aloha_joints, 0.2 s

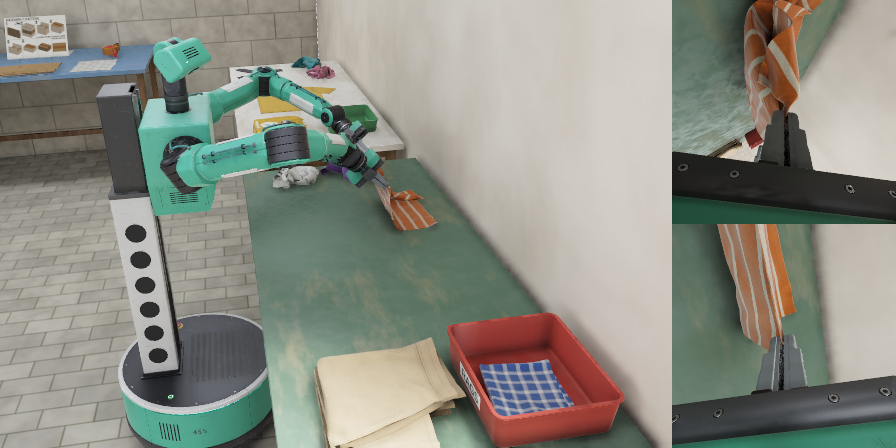R joints 119 43 -125 114 -123 45 -5, 666 -174 169, 68 19 -70, 72 0 70, 2. L joints 99 48 -107 105 97 -20 128, 675 100 166, 47 -72 -51, 77 5 64, 2. Torso joints 547. Base. Camera 226 -1994 968, 14 88 -45, 99 -17 -3
[1.731, 0.842, -1.865, 1.826, 1.690, -0.341, 2.231, 0.02, 2.080, 0.753, -2.182, 1.998, -2.145, 0.791, -0.086, 0.02, 0.547, 0.000, 0.000, 0.000]

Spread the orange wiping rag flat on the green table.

[1.612, 0.861, -1.707, 1.828, 1.610, -0.424, 2.250, 0.00, 2.081, 0.753, -2.181, 1.999, -2.147, 0.792, -0.085, 0.00, 0.546, 0.000, 0.000, 0.000]
